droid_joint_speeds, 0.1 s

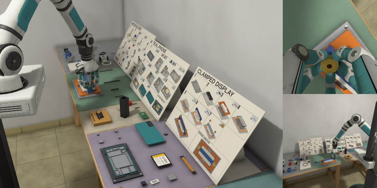R joints -55 39 109 2 32 -41, 346 422 66, 0 1 -100, -9 100 1, 22, tips 0 -20 145, 18 -6 146, 10 15 146, -10 16 146, -19 -6 146. Torso joints 680. Base. Camera 369 -1043 747, 16 88 -46, 98 -18 -1

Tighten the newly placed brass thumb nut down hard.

[0.00, 0.00, 0.01, 0.01, -0.02, 1.96, 0.95, 0.000, 0.000, 0.000, 0.000, 0.000, 0.000, 0.000, 0.000, 0.000, 0.000, 0.000, 0.000, 0.000, 0.000, 0.000, 0.000, 0.000, 0.000, 0.00]
